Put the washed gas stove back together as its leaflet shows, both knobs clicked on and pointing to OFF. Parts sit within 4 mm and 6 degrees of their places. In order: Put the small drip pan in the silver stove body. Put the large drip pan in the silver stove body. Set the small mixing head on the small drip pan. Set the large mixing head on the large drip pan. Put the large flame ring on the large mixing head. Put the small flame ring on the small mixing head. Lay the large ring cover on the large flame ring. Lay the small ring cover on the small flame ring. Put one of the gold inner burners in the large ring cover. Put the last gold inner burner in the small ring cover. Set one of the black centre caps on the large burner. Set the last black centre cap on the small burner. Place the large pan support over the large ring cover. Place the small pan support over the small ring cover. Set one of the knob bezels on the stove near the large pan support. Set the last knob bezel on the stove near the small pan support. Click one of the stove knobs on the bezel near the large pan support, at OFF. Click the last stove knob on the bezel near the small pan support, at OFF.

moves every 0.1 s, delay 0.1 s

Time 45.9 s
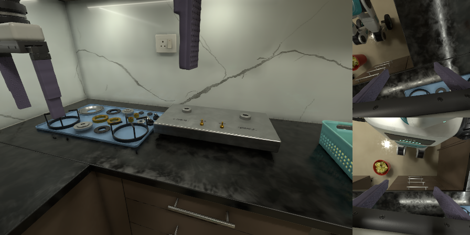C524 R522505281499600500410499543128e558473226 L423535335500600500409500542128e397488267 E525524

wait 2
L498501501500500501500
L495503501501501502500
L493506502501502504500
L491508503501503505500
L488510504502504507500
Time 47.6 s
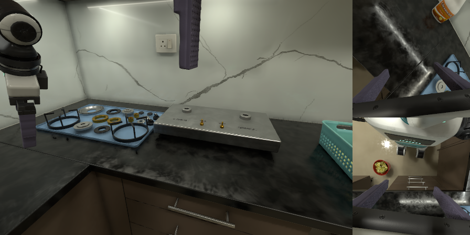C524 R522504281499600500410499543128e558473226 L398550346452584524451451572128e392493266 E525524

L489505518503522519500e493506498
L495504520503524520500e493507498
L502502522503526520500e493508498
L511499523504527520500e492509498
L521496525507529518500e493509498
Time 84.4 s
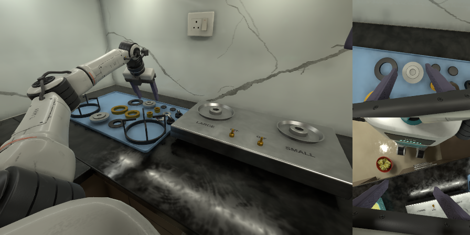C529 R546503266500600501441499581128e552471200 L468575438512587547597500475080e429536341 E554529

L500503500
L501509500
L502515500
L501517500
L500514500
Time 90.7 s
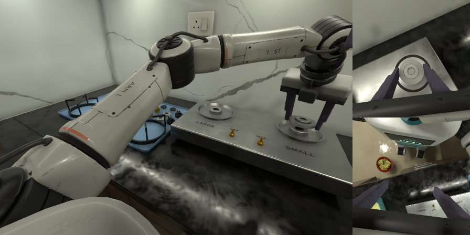C529 R546502266500600501441499581128e551472200 L600563354537587532566500425066e501515333 E554529

L500507500
L500506500
L500505500
L499504500e499498500
L499503500
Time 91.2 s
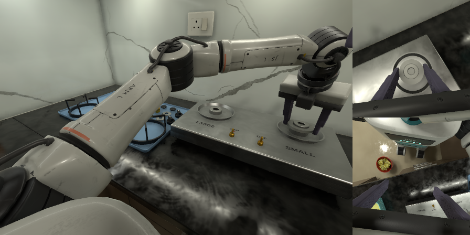C529 R546502266500600501441499581128e551472200 L600566354537587532566500425066e501516334 E554529

hold
hold
L500502500500500500514
hold
hold
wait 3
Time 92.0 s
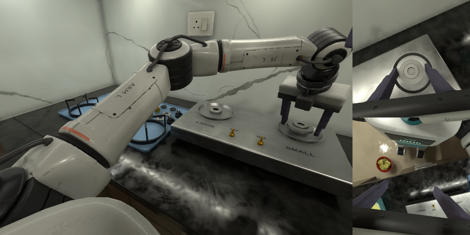C529 R546503266500600501441499581128e551472200 L600567354537587532566500425080e501516334 E554529

L500499500
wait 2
L499485500
L496471501500499500511
L480471505500497500500
L462480510500495500500
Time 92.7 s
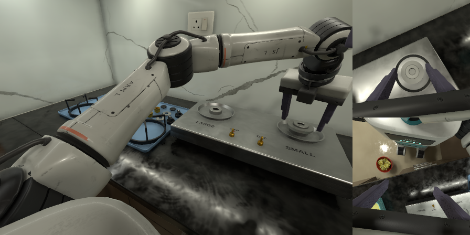C529 R546503266500600501441499581128e551472200 L599559355537587533567500425080e498512334 E554529

L452491514500494500500
L449499514499493501500
L448502514499492501500
L447503514500493501500
L447503514500493501500e456504508
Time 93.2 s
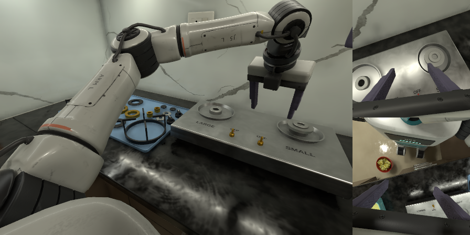C529 R546503266499600501441499581128e552472200 L572555362533587537575500434091e474512342 E554529

L448503514499492501500
L448503514499493501500
L448503514500493501500
L447503514500493501500
L448503514499493501500
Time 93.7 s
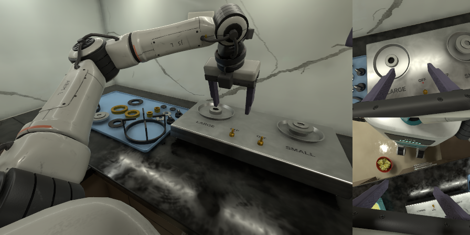C529 R546502266499600501441499581128e552472200 L543556370527587541583500445091e450518344 E554529

L448503514499492501500
L448502514500492501500
L448502514500493500500
L448502514500493500500
L448502514500493501500
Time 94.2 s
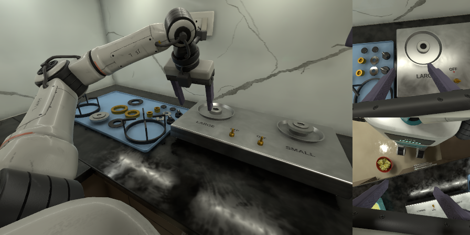C529 R546502266499600501441499581128e552472200 L515558377522587544590499456091e430531340 E554529

L448502514500492501500
L448503514500492501500
L448502514500493501500
L449502513500493501500
L449502513500493501500e485524487
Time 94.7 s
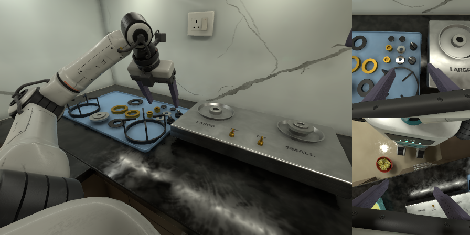C529 R546502266499600501441499581128e552472200 L486559385516587546595499469091e416545333 E554529

L448502514500492501500e489523489
L448502514500492500500e489519488
L448503514500493500500e487512486
L448503514500493501500e483505483
L448502514500492501500e483499483
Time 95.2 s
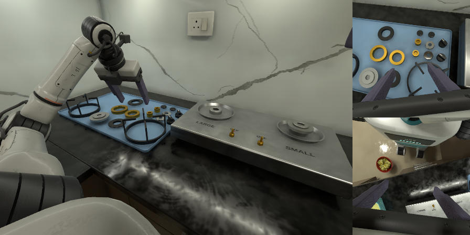C529 R546503266500600501441499581128e552472200 L457560392510587548598499482091e409554325 E554529

L448502514500492501500e484497483
L449503514500493501500e484495482
L450506513500493501500e483493480
L453514512501493500500e484497479
L459522511501494500500e487504480
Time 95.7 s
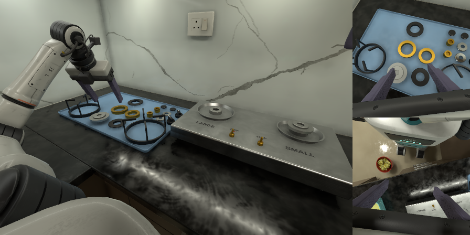C529 R546503266500600501441499581128e552471200 L429563400502588548600500495091e400552315 E554529

L472529507501495500500
L487529503
L496518501500498501500
hold
L501500500500500500500
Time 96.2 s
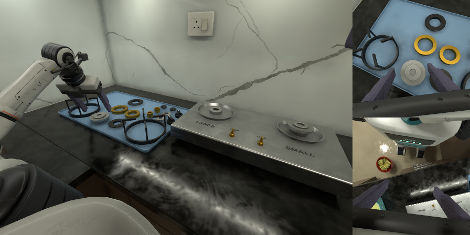C529 R546503266500600501441499581128e552472200 L419575402499588548600500502091e397554309 E554529

hold
L500501500
L501506500
L501512500
L501516500
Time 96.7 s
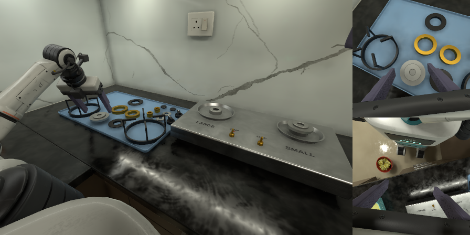C529 R546503266500600501441499581128e552471200 L419577402499587548600500502091e396555308 E554529

L500517500
L500512500
L500507500
hold
L500501500
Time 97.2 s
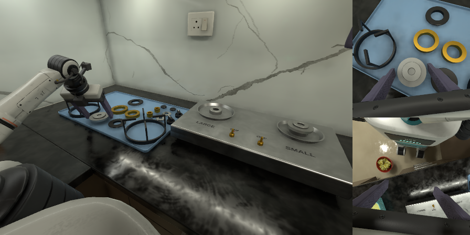C529 R546503266500600501441499581128e552471200 L419583402499588548600500502091e395556306 E554529

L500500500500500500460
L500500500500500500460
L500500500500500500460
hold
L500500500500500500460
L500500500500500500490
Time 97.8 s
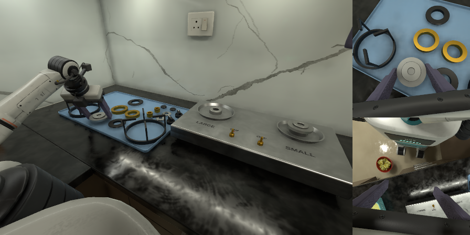C529 R546503266500600501441499581128e552471200 L419584402499588548600500502079e395556306 E554529

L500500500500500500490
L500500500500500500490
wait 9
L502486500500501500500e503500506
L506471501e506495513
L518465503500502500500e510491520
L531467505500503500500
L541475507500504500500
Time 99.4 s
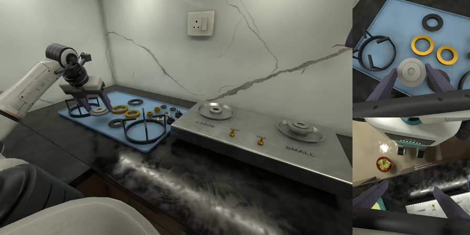C529 R546503266500600501441499581128e552471200 L425572403501587549600499499080e399552314 E554529

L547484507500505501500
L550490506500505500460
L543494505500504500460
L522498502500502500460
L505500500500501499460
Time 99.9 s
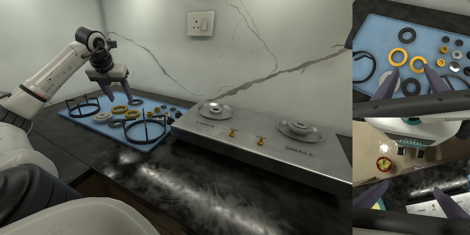C529 R546503266500600501441499581128e551471200 L448565406504588548600501492069e407546324 E554529

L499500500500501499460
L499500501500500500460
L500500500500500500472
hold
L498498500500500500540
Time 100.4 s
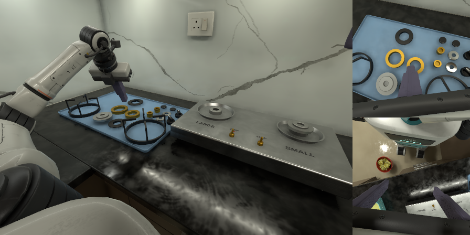C529 R546503266500600501441499581128e552471200 L448565406504588548600500491000e406547324 E554529

L490493499500498500540
L479490497500495500540
L467497495500493500540
L459509495500492500540
L458518495500492500540e483511477
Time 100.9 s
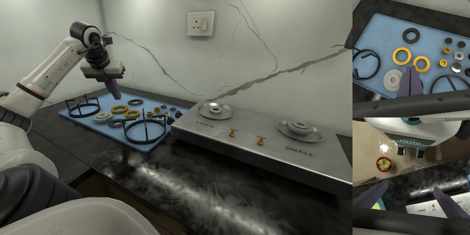C529 R546503266500600501441499581128e552472200 L437563405501588548600500499023e403548320 E554529

L463523495500493501540e486512479
L475525496500494501539
L486523498500495500500
L494514499
hold
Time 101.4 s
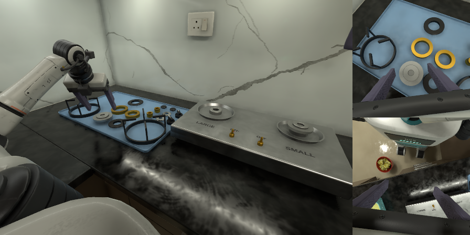C529 R546503266500600501441499581128e552471200 L423575403495588548599500510091e397552311 E554529

L500500500
hold
L500501500
L500507500
L500514500
L500517500
